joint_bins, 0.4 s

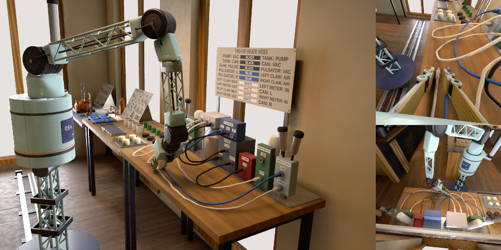R joints 13 71 104 -138 -49 5, 598 48 28, -38 60 -70, 85 53 0, 28. Torso joints 335. Base. Camera 947 -1480 639, -12 96 -24, 99 13 2

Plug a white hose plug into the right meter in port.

128 128 127 126 127 128 0 128 128 128 128
